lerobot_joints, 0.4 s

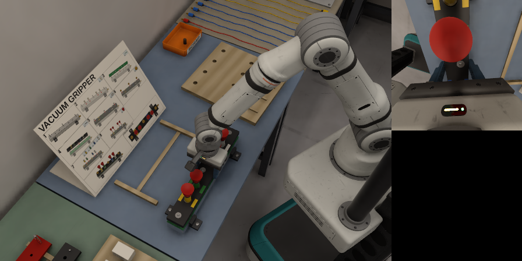R joints -61 30 117 0 33 -58, 287 409 73, 0 0 -100, 87 49 0, 56. Torso joints 488. Base. Camera -238 788 1177, 49 -32 -81, -54 -84 0
{"j1.pos": -61.0, "j2.pos": 30.1, "j3.pos": 116.7, "j4.pos": -0.2, "j5.pos": 33.1, "j6.pos": -57.9, "grip.pos": 51, "t1.pos": 488.5, "forward.pos": 0.0, "left.pos": 0.0, "turn_left.pos": 0.0}

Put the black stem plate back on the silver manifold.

{"j1.pos": -61.0, "j2.pos": 31.0, "j3.pos": 116.8, "j4.pos": -0.1, "j5.pos": 31.9, "j6.pos": -58.0, "grip.pos": 42, "t1.pos": 488.7, "forward.pos": 0.0, "left.pos": 0.0, "turn_left.pos": 0.0}
